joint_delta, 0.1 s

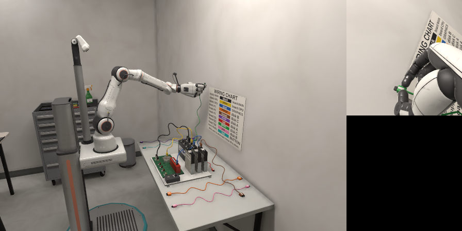R joints -16 19 96 81 -56 51, 856 71 544, 98 18 1, 18 -98 -4, 0, tips 24 50 155, 26 79 158, 9 64 89, -15 61 79, -31 60 72. Torso joints 535. Base. Camera 29 -1443 814, 33 90 -29, 94 -35 -1

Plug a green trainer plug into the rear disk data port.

R502500501497502500499t502509496i501492496m500500499r500500500l500500499 B500477500
